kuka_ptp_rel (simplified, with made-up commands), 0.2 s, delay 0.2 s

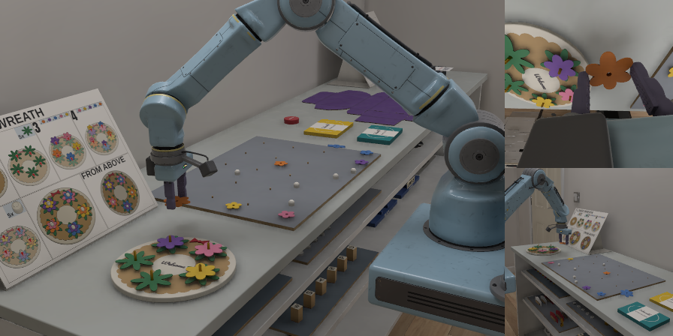R joints -16 46 13 88 -27 56 4, 588 238 83, 0 0 -100, 25 -97 0, 49. Torso joints 493. Base. Camera -142 1138 563, 48 -81 -34, -86 -51 -3

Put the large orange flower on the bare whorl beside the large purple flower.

PTP_REL {A1 -4.94, A2 2.96, A3 -1.09, A4 -6.73, A5 -0.37, A6 4.40, A7 3.62}
GRIP(40.0)
